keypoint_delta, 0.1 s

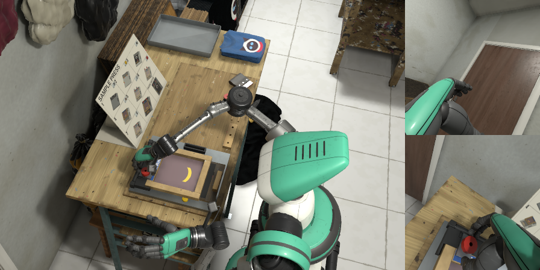R -168 1549 1048, 6 100 -2, -92 6 39, 44, tips 15 17 124, 23 76 125, 6 77 125, -10 40 63, -21 39 58. L -128 1183 607, -92 9 38, 38 44 82, 96, tips 15 12 123, 21 -106 124, 4 -106 125, -13 -107 122, -28 -104 102. Base. Camera 1640, 3 78 62, 100 -4 0

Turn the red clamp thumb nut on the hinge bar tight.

R500500502500501526499500470t500501500i500500500m500500500r500500502l500500502 L500500500500499501500499500 B500500500
